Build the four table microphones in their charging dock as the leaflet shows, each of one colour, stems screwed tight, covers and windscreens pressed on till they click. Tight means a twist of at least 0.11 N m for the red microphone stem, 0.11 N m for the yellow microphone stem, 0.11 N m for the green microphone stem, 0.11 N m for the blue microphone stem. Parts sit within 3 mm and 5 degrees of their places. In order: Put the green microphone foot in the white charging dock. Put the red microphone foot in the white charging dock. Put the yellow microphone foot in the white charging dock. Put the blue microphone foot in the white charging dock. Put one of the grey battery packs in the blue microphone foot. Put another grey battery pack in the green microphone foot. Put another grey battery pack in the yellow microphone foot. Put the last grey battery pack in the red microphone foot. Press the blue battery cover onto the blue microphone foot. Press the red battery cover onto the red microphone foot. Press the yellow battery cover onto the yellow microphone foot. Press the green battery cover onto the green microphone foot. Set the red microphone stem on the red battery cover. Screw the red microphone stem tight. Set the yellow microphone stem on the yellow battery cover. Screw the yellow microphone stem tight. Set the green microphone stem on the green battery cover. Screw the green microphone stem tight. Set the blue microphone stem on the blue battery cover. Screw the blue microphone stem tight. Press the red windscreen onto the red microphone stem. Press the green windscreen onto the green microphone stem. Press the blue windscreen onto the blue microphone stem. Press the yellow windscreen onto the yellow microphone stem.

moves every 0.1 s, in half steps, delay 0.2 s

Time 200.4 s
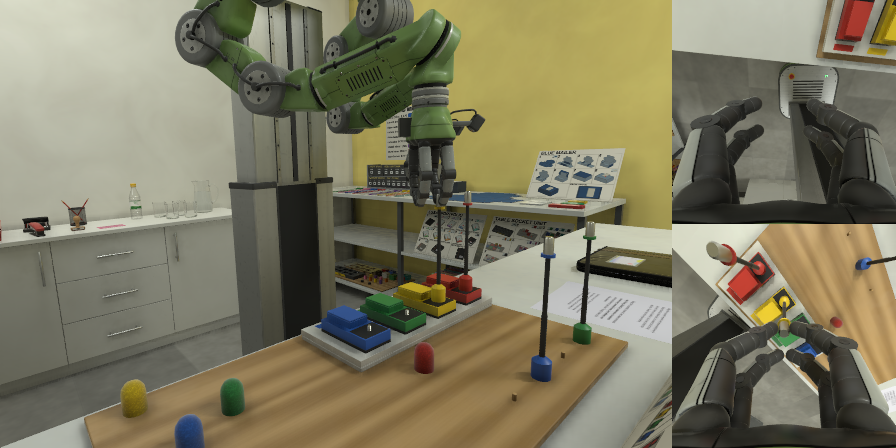C510 R539518418500600501506501400011t518486647i518514646m482508647r482493647e469467447 L556516493500600500428500430049t518533647i518468647m482468647r482532647e509470551

Rt500517492i500477489m500478487r500523486
Rt500523488i500469483m500470480r500532479
R500498500498504500500t500521489r500530480
R500498502498510500500
R500498504500524500500
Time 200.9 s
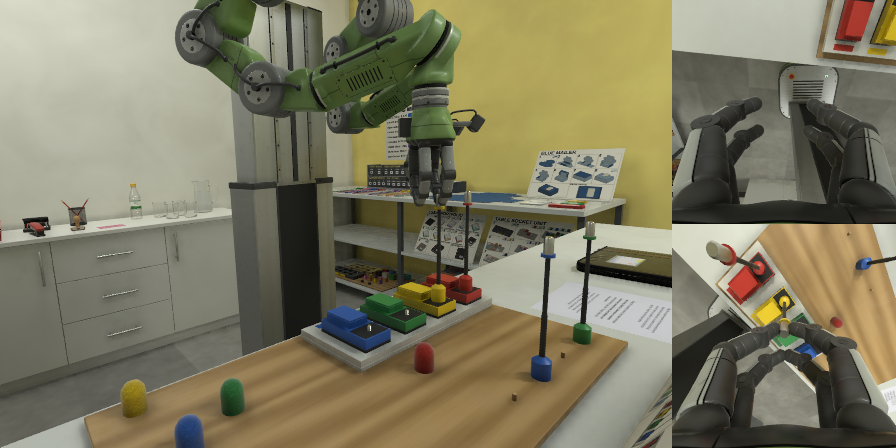C510 R539518418500600501506501400005t518490645i518512645m482506646r482496646e469467447 L556516493500600500428500430049t518533647i518468647m482468647r482532647e509470551

R500498506500544500500
R501498510500576500500
R505498516500604500500
R509498517500616500500
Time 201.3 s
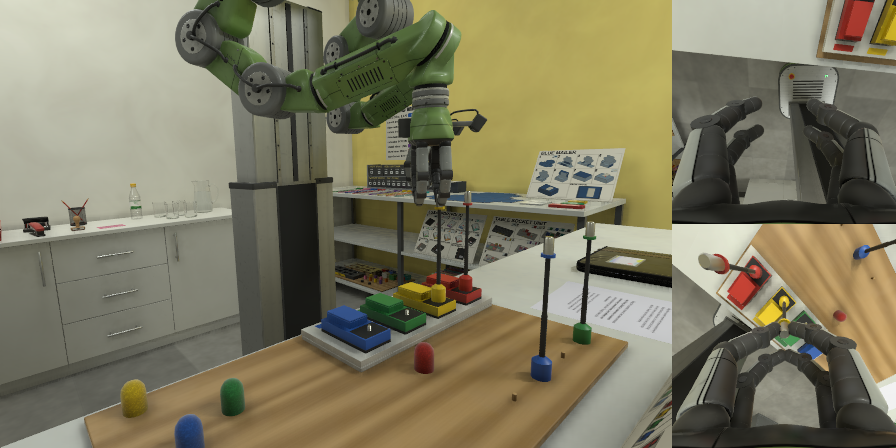C510 R540518420500600500474500404005t518490646i518512645m482506646r482496646e469469447 L556516493500600500428500430049t518533647i518468647m482468647r482532647e509470551

R511500513500620498500
R513500509500620498500
R516498507500622500500
R518498505500622500500
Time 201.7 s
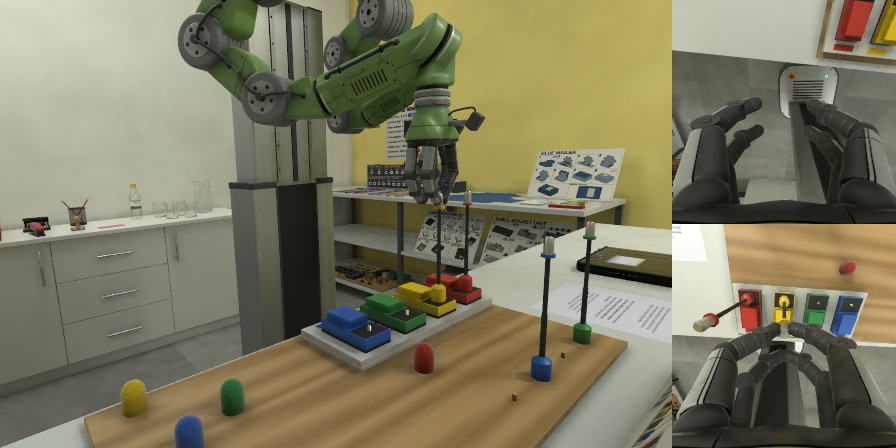C510 R542518422500600500416500446005t518490645i518512645m482506646r482496646e471474447 L556516493500600500428500430049t518533647i518468647m482468647r482532647e509470551

R518498501500622500500
R516500495500620500500
R515500491500620500500
R513498489500620500500e519506493
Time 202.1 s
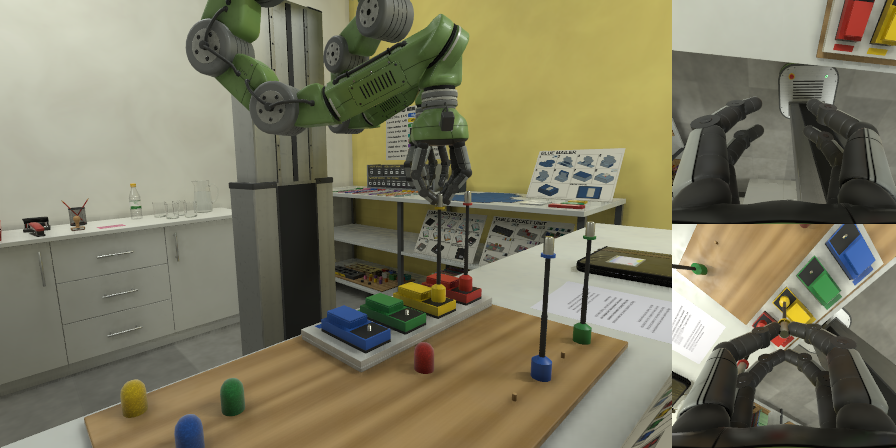C510 R546518422500600500408500539005t518490645i518512645m482506646r482496646e476478446 L556516493500600500428500430049t518533647i518468647m482468647r482532647e509470551

R511498487500620500500e515498493
R507500484500620500500e510496495
R503498482500622498500e508498495
R499498482500620498500e504500494
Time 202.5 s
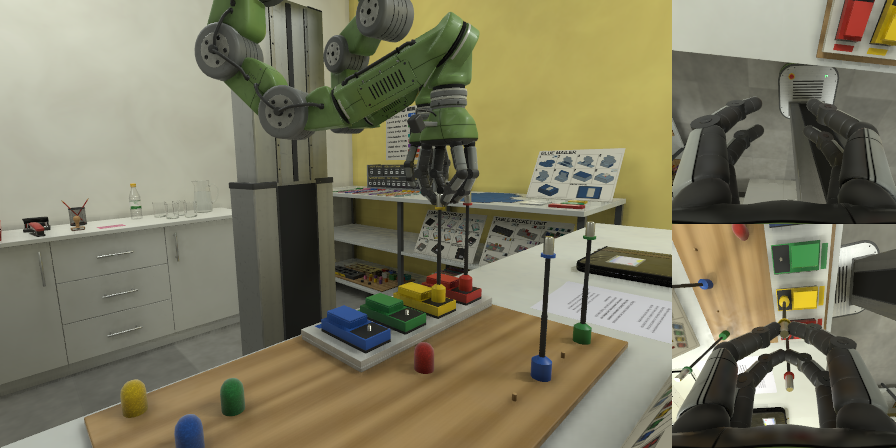C510 R548518420499600500459500591005t518490645i518512645m482506646r482496646e479478444 L556516493500600500428500430049t518533647i518468647m482468647r482532647e509470551

R495500482500620500500e502500496
R491500483500622500500e500500496
R489500485500620500500e496498498
R485500487500620500500e492500499
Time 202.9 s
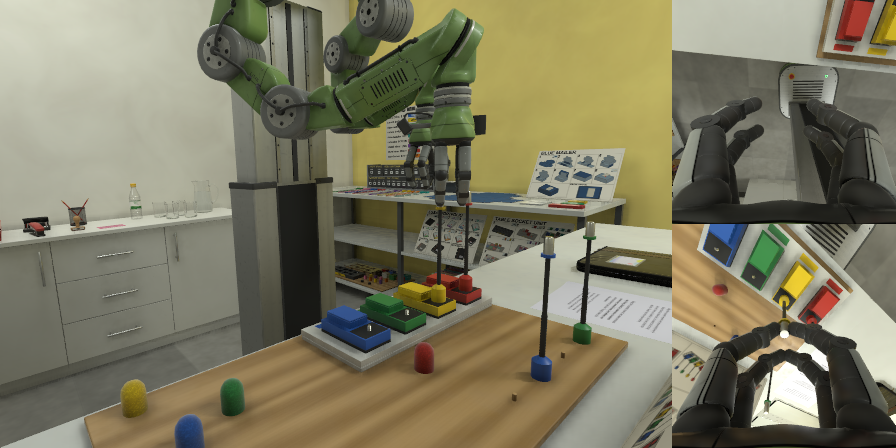C510 R548518416500600500542500591005t518490645i518512645m482506646r482496646e480478443 L556516493500600500428500430049t518533647i518468647m482468647r482532647e509470551

R483500491500622500500e490500501
R480500495500622500500e486502503
R482498499500620500500e484502505
R482500503500620500500e483502507
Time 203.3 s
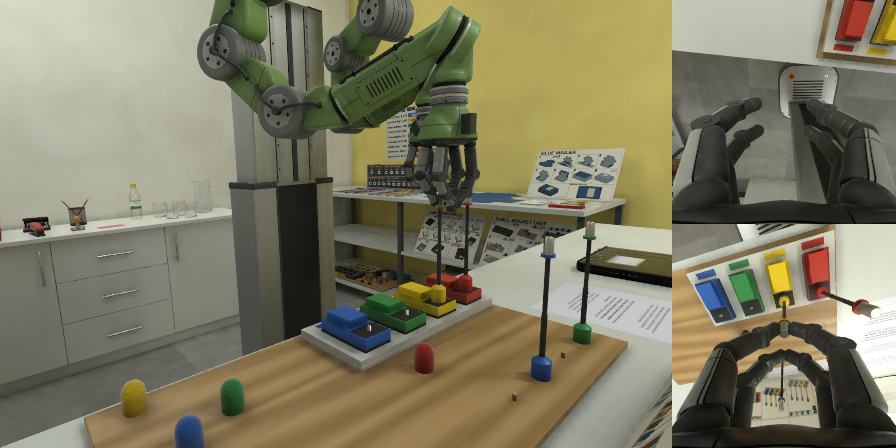C510 R545519414500600500596500527005t518490645i518512645m482506646r482496646e477478444 L556516493500600500428500430049t518533647i518468647m482468647r482532647e509470551

R481500507500620500500e481502507
R483500509500622500500e481502509
R485500513500620500500e485506507
R489498515500620500500
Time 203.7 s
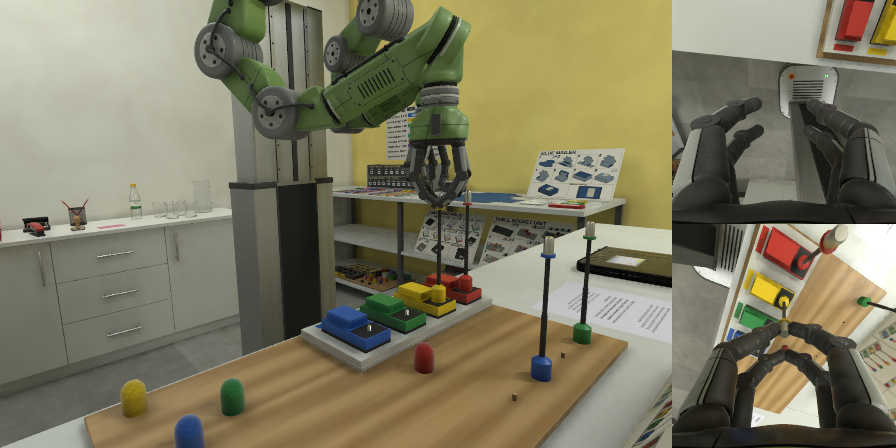C510 R541519415500600500577500436005t518490645i518512645m482506646r482496646e474479445 L556516493500600500428500430049t518533647i518468647m482468647r482532647e509470551

R493500516500612500500
R497500510500574500500
hold
hold
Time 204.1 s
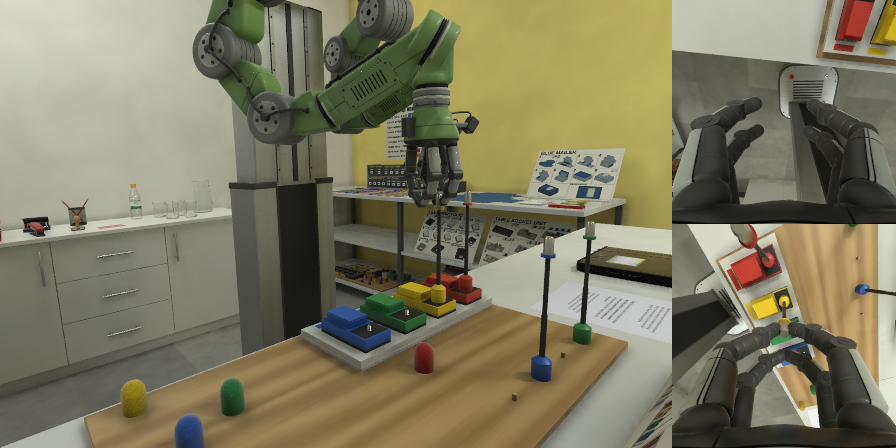C510 R540519418500600500518500402005t518490645i518512645m482506646r482496646e473482446 L556516493500600500428500430049t518533647i518468647m482468647r482532647e509470551

hold
Rt500510495i500484493m500484492r500516492
R498500500500496500500t500499500i500499500m500499500r500501500
R498500498500488500500i500501500m500501500r500499500
R500500496500472500500t500499500i500502500m500501500r500499500
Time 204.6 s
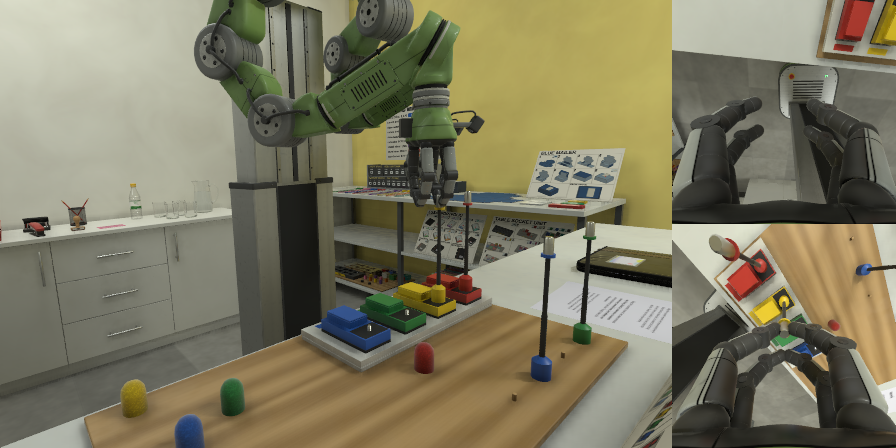C510 R540519418500600500513500401006t518490646i518512645m482506646r482495646e473482446 L556516493500600500428500430049t518533647i518468647m482468647r482532647e509470551

R501500490500436500500t500499499i500502499m500501499r500499499
R505500486500402500500t500498500i500502500m500502500r500498500
R509500485500382500500t500495500i500505500m500508500r500491500
R513498487500378500500t500495501i500505501r500491500
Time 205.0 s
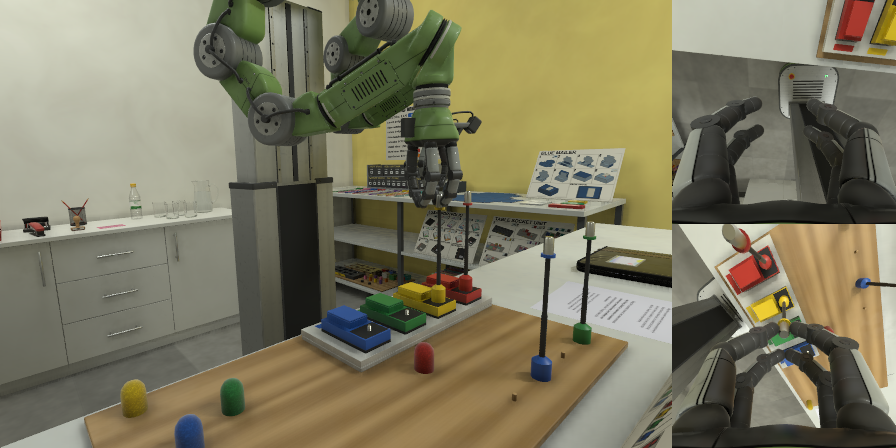C510 R540519416500600500553500415012t518487645i518515645m482508646r482493646e473480445 L556516493500600500428500430049t518533647i518468647m482468647r482532647e509470551

R515498491500376500500t500497501i500503501m500507500r500492500e508474497 Le500502500
R516498495500378500500i500500501
R518500499500378498500t500501500
R518500501500378498500i500498500
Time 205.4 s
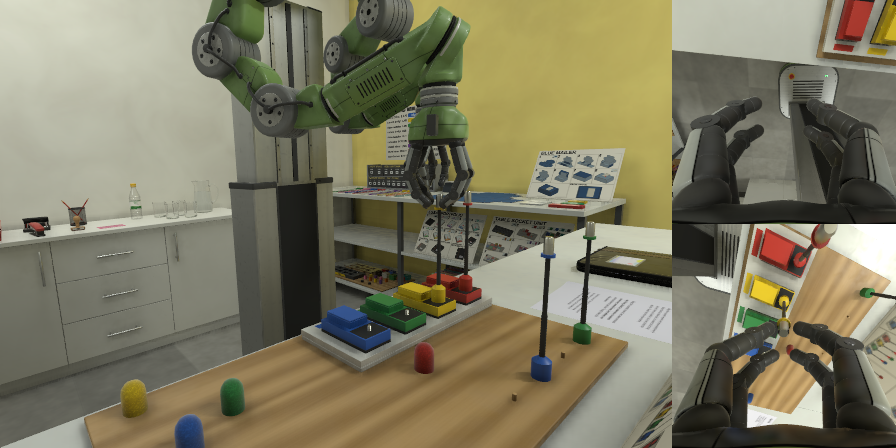C510 R543519414499600500599501486020t518482647i518519646m482516646r482484646e476475444 L556516493500600500428500430049t518533647i518468647m482468647r482532647e509470551

R518498505500376500500
R515498509500378500500
R513500513500378500500
R509500517500378498500
